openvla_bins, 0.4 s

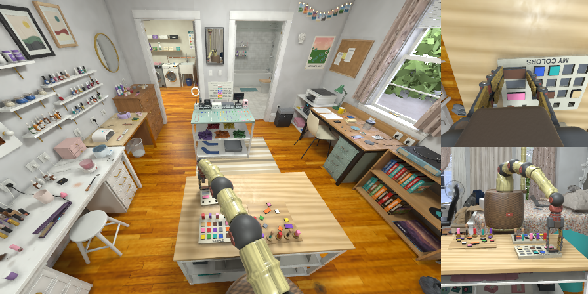R -132 337 1252, 1 79 61, 99 -9 10, 55. Base. Camera 1091, 0 -79 -62

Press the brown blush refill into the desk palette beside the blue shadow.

128 129 129 128 128 128 89 128 128 128
